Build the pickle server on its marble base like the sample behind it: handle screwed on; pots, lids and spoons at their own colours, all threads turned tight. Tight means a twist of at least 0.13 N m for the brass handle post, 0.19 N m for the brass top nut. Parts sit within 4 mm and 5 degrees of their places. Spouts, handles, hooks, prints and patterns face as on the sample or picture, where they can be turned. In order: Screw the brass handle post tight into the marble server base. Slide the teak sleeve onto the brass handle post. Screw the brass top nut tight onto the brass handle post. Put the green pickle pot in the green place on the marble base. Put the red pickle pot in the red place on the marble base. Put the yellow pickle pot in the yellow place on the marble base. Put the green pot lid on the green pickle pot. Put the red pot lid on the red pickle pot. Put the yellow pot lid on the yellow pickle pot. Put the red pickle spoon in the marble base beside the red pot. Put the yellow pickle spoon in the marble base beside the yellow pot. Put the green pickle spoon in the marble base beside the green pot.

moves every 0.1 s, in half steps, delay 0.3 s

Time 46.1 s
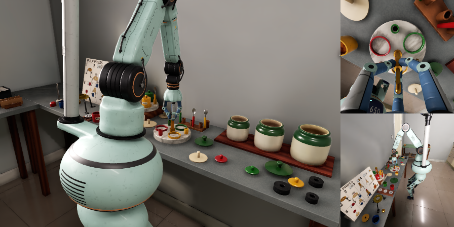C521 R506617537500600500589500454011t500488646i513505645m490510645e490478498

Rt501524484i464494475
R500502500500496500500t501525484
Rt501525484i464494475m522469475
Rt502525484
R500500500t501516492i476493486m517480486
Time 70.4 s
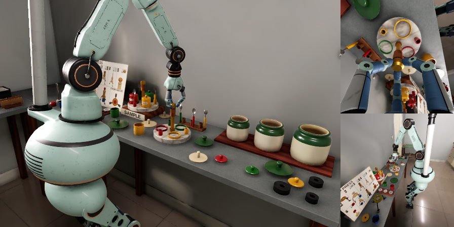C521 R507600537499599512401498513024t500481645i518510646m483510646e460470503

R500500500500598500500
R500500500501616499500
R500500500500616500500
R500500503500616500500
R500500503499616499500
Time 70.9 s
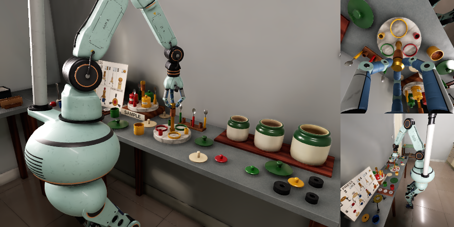C521 R507600537503599511412498547023t500481645i517510646m483510646e458469503

R500500503499614499500
R501500501500616500500
R501500501500618500500
R503500503500618500500
R503500503500618500500
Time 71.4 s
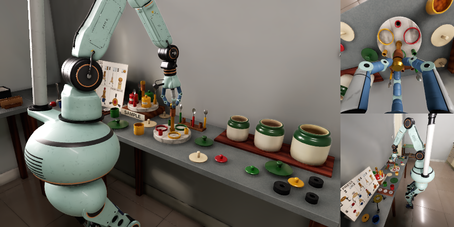C521 R507600537512599502501498600023t500481646i518510646m483510646e456469505

R504500501500616500500
R504500501499618499500
R504500501499620499500
R504500501500618500500
R503500500500618500500
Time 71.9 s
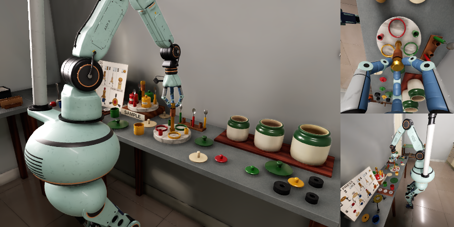C521 R507600537507599491590498544024t500480646i518509645m483509646e458471509

R504500498500616500500
R504500498500618500500
R503500500500618500500
R503500500500620500500
R503500497499616499500
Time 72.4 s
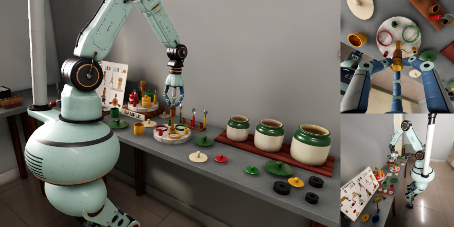C521 R507600537494599489579498439023t500480646i517509645m483508646e462474510

R503500497499616499500
R501500499501616499500
R501500499501612499500
R501500499500576500500
hold
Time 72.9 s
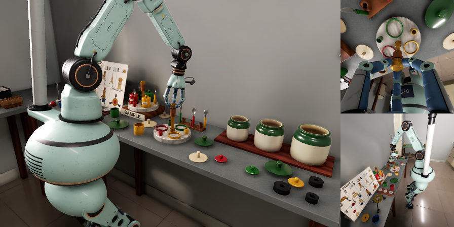C521 R507600537488599500480497402023t500480646i517510645m482509646e464474507

R503498500500504500500i485489491
hold
R500500500500500500500
hold
hold
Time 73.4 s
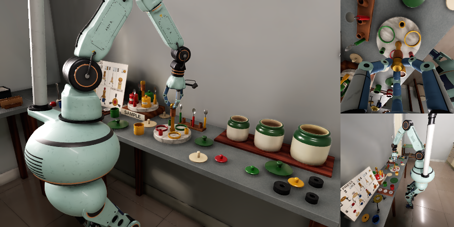C521 R507600537490599507432498427023t500480646i517510645m482509646e463473505

hold
R500498500500498500500t500513495i486490493m517491491
R503498500500494500500t500506498i493495497m508496496
R501498501499478499500t500499500i501500500m499500500
R501500501498458496500t500497500i502501500m498501500
R500500500498426496500t500495500i504501500m497502500
R500500500498398496500
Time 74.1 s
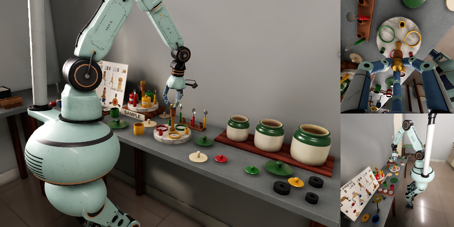C521 R508600537490599506435498424025t500480646i517510646m481510647e463473505

R499500501500386494500t500498500i501500500
R499500501503382494500i501500500m498502500
R499500501504382496500t500499500i501501500
R499500499503384497500
R500500500503384497500i501501501
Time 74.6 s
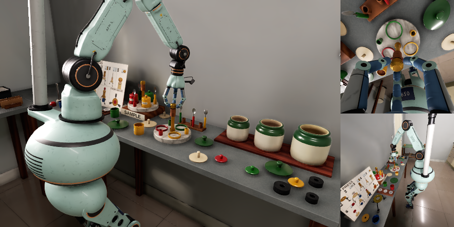C521 R508600537493600499501499400033t500475646i521512646m478511647e463473507

R500502500506384497500
R499502499506384500500
R499500499506384500500i501501500
R500500500503386500500
R500500500501384501500
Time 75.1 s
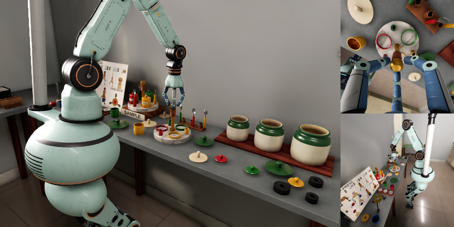C521 R507600537500600498595500467036t500474646i523513647m477513647e460472507

R500502500500384500500
R500502500500384500500
R500500500499384501500
R500500500500384500500
R500500500500382500500
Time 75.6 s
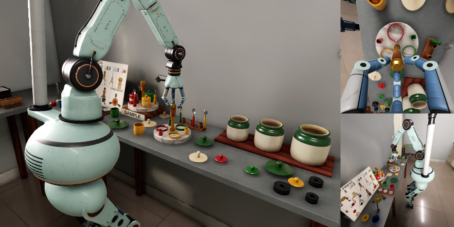C521 R508600537500600500572500570037t500474646i523513647m477513647e460471506

R500500500500384500500
R500502500500382500500
R500502500500384500500
R500500500500384500500
R500500500500384500500
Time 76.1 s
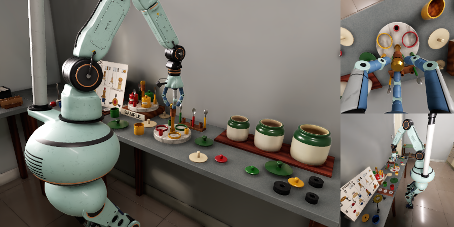C521 R508600537500600500469500595037t500474646i523513647m477513647e460471506

R500500500500384500500
R500500500500390500500
R500500500500432500500
hold
hold
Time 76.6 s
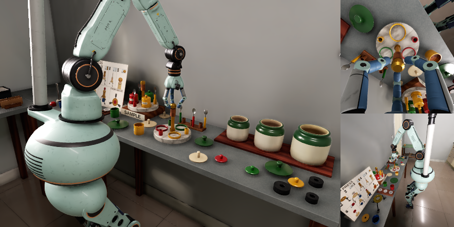C521 R508601537500600500401500517037t500474646i523513647m477513647e460471506

R500500500500500500500
hold
Rt500504501i495497500m505498500
R500500500500502500500
Rt500505500i495497500m505497500
R500500500500504500500t500506500i495497500m505497500
R500500500500506500500t500506500i499500500m501499500
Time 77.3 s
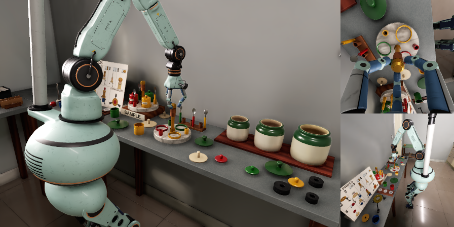C521 R508601537500600500400500496035t500475646i523513647m478513647e460472506

R500500500500520500500t500501500i497499499m503498499
R500500500500538500500t500506496i490494495m510494495
R499500499500570500500t500512494i482490491m517490491
R500500500500602500500t500515492i479489488m520488488
R500500500500614500500
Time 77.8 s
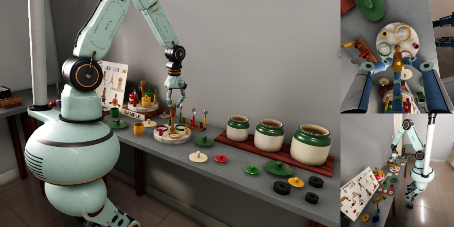C521 R508600537500600500400500505026t500481648i519511648m481511648e460471506

R500500500500616500500
R500498500500618500500
R500498500500618500500
R501500501500618500500
R501500501500616500500
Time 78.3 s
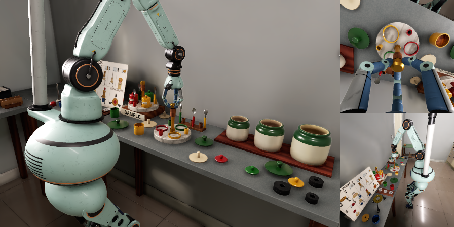C521 R507601537500600500450500587023t500481646i518509647m483510646e460471506

R501498501500618500500
R501498501500616500500i479492489m518488490
R501500501500616500500
R501500501500618500500
R501498501500614500500
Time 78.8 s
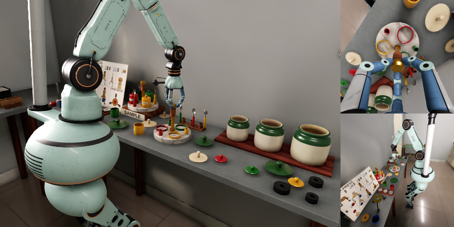C521 R507601537500600500555500583023t500481646i518509646m483510646e460472506

R501498501500618500500
R503500500500618500500
R503500500500616500500
R501498499499618499500
R501498499499616499500
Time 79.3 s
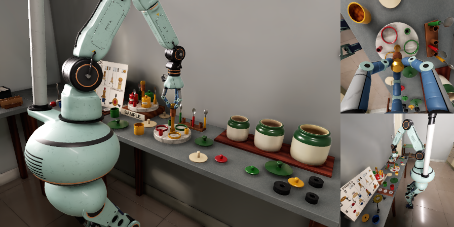C521 R507601537500600500599500489023t500481646i517509646m482509647e461472507

R501500499500618500500
R501500499500616500500
R501498499499614499500
R500498500499616499500
R500500500500618500500i481491490m520490489
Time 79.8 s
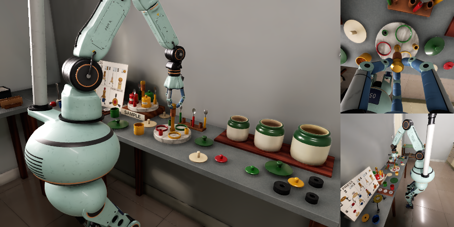C521 R507601537500600500544500410023t500481646i517510646m482509647e461472507

R501500499500610500500
R500498500499566499500
R500498500499522499500
hold
hold
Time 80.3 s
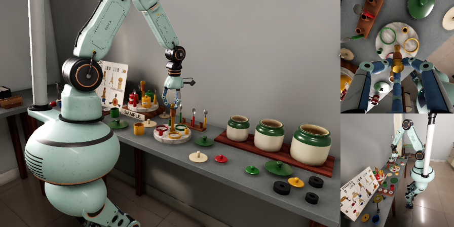C521 R507601537500600500441500419023t500481646i517510646m482510647e461472507

Rt500511495i485493493m515491492
R500498500500494500500t500504499i495497498m505497498
R500500500500478500500t500499500i501500500m499501500
R500500500500458500500t500497500i503501500m498502500
R500500500501428501500t500495500i504502500m496503500
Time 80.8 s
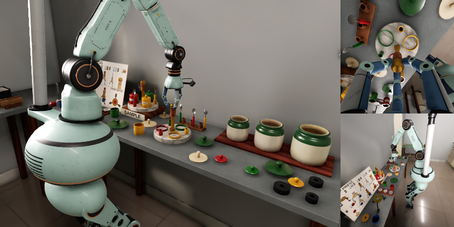C521 R507601537500600500434500425024t500481646i517510647m482510647e461472507

R499500501501400501500t500494500i505503500m496503500
R500500500500384500500t500496500
R500500500500382500500i502501500
R500500500500382500500
R500500500501384501500
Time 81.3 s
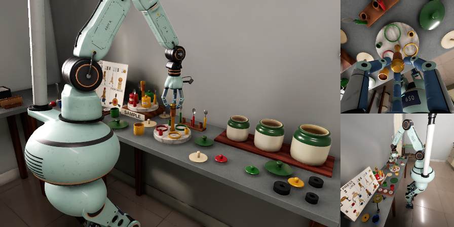C521 R507601537500600500503500400037t500474647i523513647m477513647e460472507

R499500499501384501500m501500499
R500500500500384500500
R500500500500380500500
R500500500500382500500
R500500500500384500500
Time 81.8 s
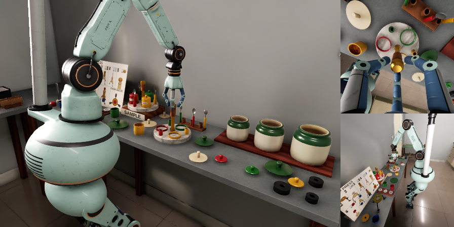C521 R507601537500600500591500459037t500474646i524513647m477513646e460472507

R500500500500386500500
R500500500500382500500
R500500500500382500500
R500500500499384501500
R500500500499382501500
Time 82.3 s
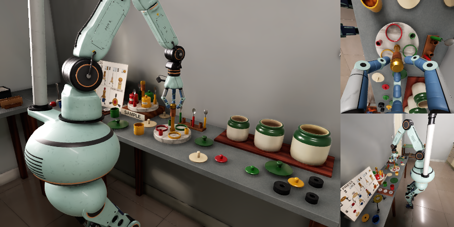C521 R507601537500600500584500554037t500474646i524513647m477513646e460472507

R500500500501382501500
R500500500501384501500
R500500500500382500500
R500500500500382500500
R500500500500384500500
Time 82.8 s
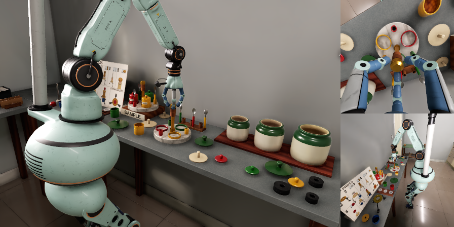C521 R507601537500600500490500599037t500474646i524513647m477513646e460472507

R500500500500384500500
R500500500500382500500
R500500500500390500500
R500500500500432500500
R500500500500478500500
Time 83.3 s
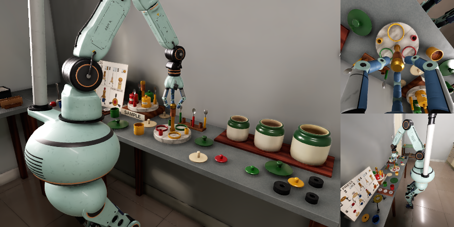C521 R507601537500600500406500535037t500474646i524513647m477513646e460472507

hold
hold
Rt500505500i495497499m503498500
R500500500500502500500
R500500500500504500500t500505500i495497500m503498500
R500500500500506500500t500505500i496498500m503498500
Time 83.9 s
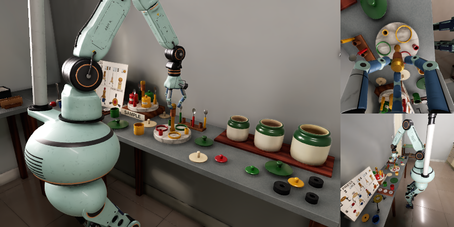C521 R507601537500600500400500494035t500475646i523513647m478513646e460472507

R500500500500520500500t500501500i500501500m503498500
R500500500500538500500t500499500m503498501
R500500500500572500500t500504499i495497498m502498499
R500500500500602500500t500510496i488493495m509494495
R500500500500616500500t500514494i484491492m513492492
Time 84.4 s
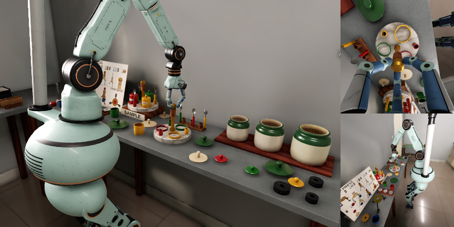C521 R507601537500600500401500510028t500478647i520512647m482511647e460472507

R500500500500616500500t500514494i483491492m515491492
R500500500499614499500t500515493i482490490m516490491
R499500501499616499500t500515493i481490490
R499500501500618500500t500515493
R500500500500618500500
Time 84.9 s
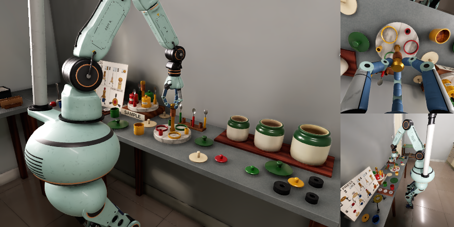C521 R507601537500600500448500586023t500481646i518510646m483510646e461472507

R500500500500618500500
R500500503500616500500
R501500501500616500500
R500500500500616500500
R500500500500618497500
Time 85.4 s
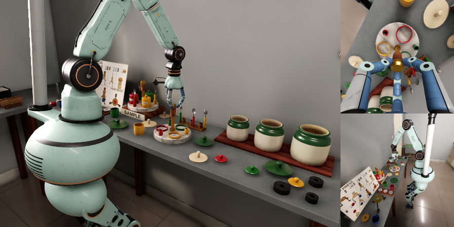C521 R507601537500600500554500584023t500481646i517510646m483510646e461472507

R501500501499618499500
R501500501500618500500
R500500500500614500500
R500500500500616500500
R500500500500616500500
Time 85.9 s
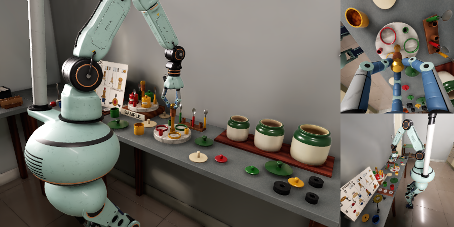C521 R507601537500600500598500479023t500481646i517510646m483510646e461472507

R500500500499618499500
R500500500499616499500
R500500500500616500500
R500500500500618500500
R500500500499618499500
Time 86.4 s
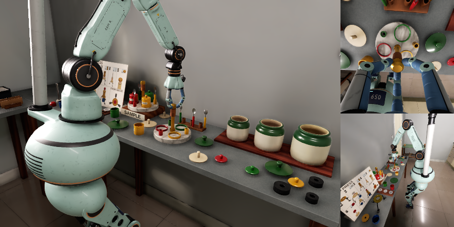C521 R507601537500600500535500406023t500481646i517511646m483510646e461472507

R500500500499606499500
R500500500500568500500
R500500500500524500500
Rt500513494i485490492m514492493
Rt499511495i488492494m511494495
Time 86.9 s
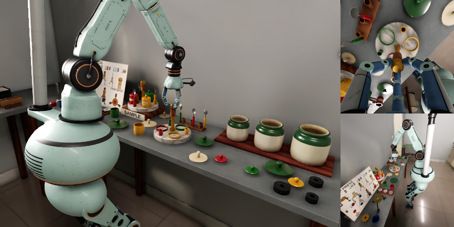C521 R507601537500600500438500422023t500481646i517511646m483510646e461472507

Rt500508496i491494495m509495496
R500500500500498500500t500503499i497498499m503498499
R500500500500494500500t500499500i501500500m499500500
R500500500500480500500t500497500i502501500m498501500
R500500500500458500500t500495500i504502500m496502500
R500500500500426500500t500494500i505502500m495503500
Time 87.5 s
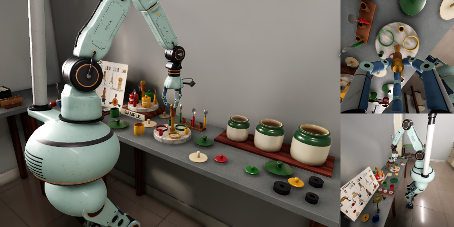C521 R507601537500600500435500424025t500480647i518511646m482510646e461472507

R500500500500398500500t500496500m497502500
R500500500500386500500i502501500
R500500500501384501500
R500500500501384501500
R500500500500384500500
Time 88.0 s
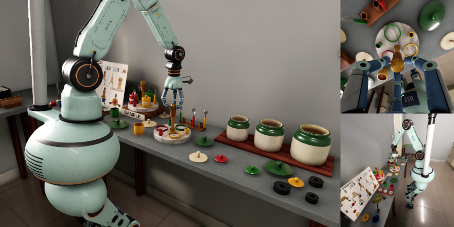C521 R507601537500600500505500400037t500473647i523514646m477513646e460472507

R500500500500384500500
R500500500500382500500
R500500500500384500500
R500500500500382500500
R500500500500382500500
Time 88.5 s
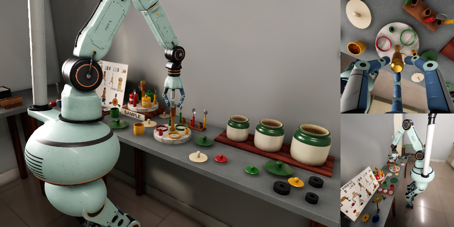C521 R507601537500600500591500460037t500473647i523514646m477513646e460472507

R500500500500384500500
R500500500500384500500
R500500500499382501500
R500500500499382501500
R501500501500384500500
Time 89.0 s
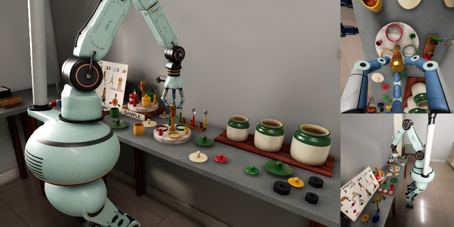C521 R507601537500600500584500555037t500473647i523514646m477513646e460472507

R500500500500382500500
R500500500500384500500
R500500500500384500500
R500500500500384500500
R500500500500382500500
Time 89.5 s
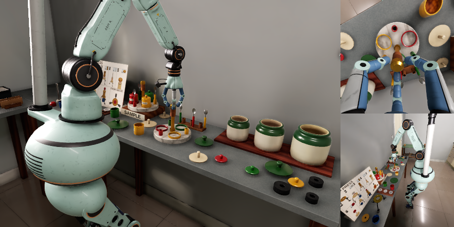C521 R507601537500600500477500597037t500473647i523514646m477513646e460472507

R500500500500380500500
R500500500500382500500
R500500500500392500500
R500500500500432500500
R500500500500478500500
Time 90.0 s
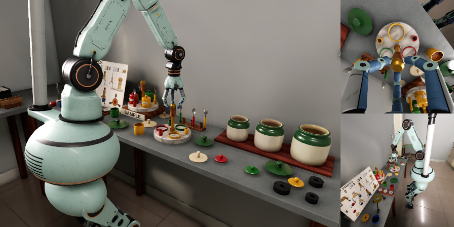C521 R507601537500600500406500534037t500473647i523514646m477513646e460472507

R500500500500496500500
hold
Rt500505500i496497500m504498500
R500500500500502500500
Rt500505500m504498500
R500500500500504500500t500505500i496498500m504498500
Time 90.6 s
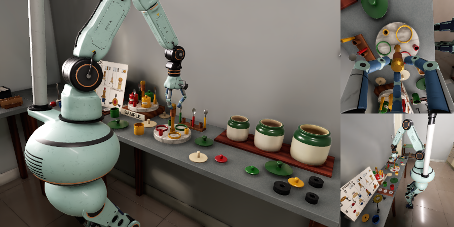C521 R507601537500600500400500493037t500473647i523514646m477513646e460472507

R500500500500506500500t500505500i499500500m504498500
R500500500500520500500t500501500i499499500m501500500
R500500500500538500500t500506497i491495496m507495496
R499502499500572500500t500511494i484491492m514491492
R499502499500602500500t500513494i482491491m515490492
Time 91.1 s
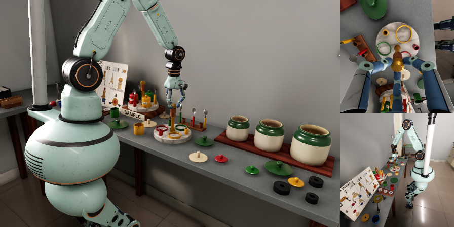C521 R507601537500600500400500496027t500479647i520511647m482511647e460472507

R500500500500614500500t500513494m516490492
R500500500500616500500t500514493i481491490m517489490
R499500501500616500500
R499500501500618500500
R500500500500616500500
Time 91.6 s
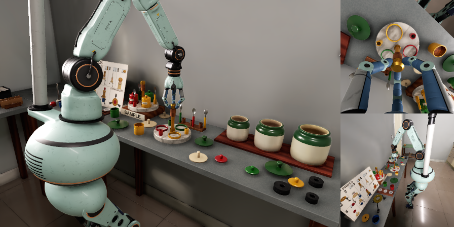C521 R507601537500600500431500572024t500480646i518510646m483510646e461472507

R500500500500618500500
R499498501500620500500
R499498501500616500500
R499500501500618500500
R500500503500618500500
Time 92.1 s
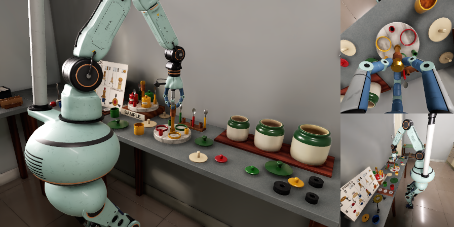C521 R507601537500600500523500597024t500480646i518510646m483510646e461472507

R501500501500616500500
R501500501500618500500
R500498503500618500500
R501498501500616500500
R501500501500618497500
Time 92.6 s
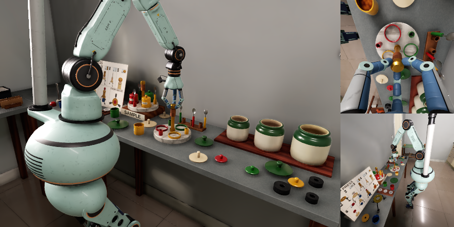C521 R507601537500600500597500524023t500480646i518510646m483509646e461472507

R500500500500618497500
R500498500500616500500
R501498501500618500500
R501500501500616500500
R500500500500616500500
